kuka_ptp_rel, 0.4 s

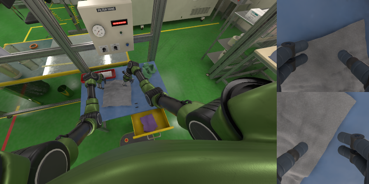R joints -12 33 54 38 -94 74, 633 -40 860, 7 0 -100, 46 -89 3, 45, tips 0 -32 145, 12 31 147, -12 31 147. L joints 2 23 71 23 -61 142, 670 207 864, 0 0 -100, 86 -51 0, 45, tips 0 32 146, 12 -30 146, -12 -31 146. Torso joints 691. Base. Camera 98 -14 1678, 45 -11 -89, -23 -97 0

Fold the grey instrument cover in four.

R: PTP_REL {A1 -1.56, A2 -0.54, A3 0.47, A4 -3.51, A5 -7.23, A6 -11.34}
R: GRIP(44.9)
L: PTP_REL {A1 -1.00, A2 -4.06, A3 5.61, A4 -5.86, A5 1.37, A6 9.43}
L: GRIP(45.7)
